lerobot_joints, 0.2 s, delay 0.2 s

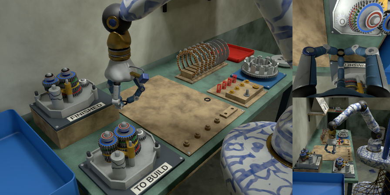R joints -35 29 16 94 -9 57 -29, 396 354 119, 1 1 -100, 13 99 1, 19, tips 0 -18 132, 14 8 132, -15 8 132. Torso joints 499. Base. Camera -231 552 528, 79 -34 -51, -42 -91 -3
{"j1.pos": -34.7, "j2.pos": 29.1, "j3.pos": 16.0, "j4.pos": 94.0, "j5.pos": -9.4, "j6.pos": 57.3, "j7.pos": -28.7, "grip.pos": 13, "thumb_x.pos": 0.0, "thumb_y.pos": -18.2, "thumb_z.pos": 132.3, "index_x.pos": 14.1, "index_y.pos": 8.3, "index_z.pos": 132.0, "middle_x.pos": -15.3, "middle_y.pos": 8.0, "middle_z.pos": 132.4, "t1.pos": 498.9, "forward.pos": 0.0, "left.pos": 0.0, "turn_left.pos": 0.0}

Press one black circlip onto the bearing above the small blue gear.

{"j1.pos": -45.0, "j2.pos": 28.4, "j3.pos": 18.0, "j4.pos": 92.6, "j5.pos": -10.0, "j6.pos": 59.8, "j7.pos": -16.5, "grip.pos": 3, "thumb_x.pos": 0.0, "thumb_y.pos": -6.7, "thumb_z.pos": 124.8, "index_x.pos": -0.5, "index_y.pos": -1.2, "index_z.pos": 120.5, "middle_x.pos": 1.2, "middle_y.pos": 0.4, "middle_z.pos": 119.9, "t1.pos": 498.9, "forward.pos": 0.0, "left.pos": 0.1, "turn_left.pos": 0.0}
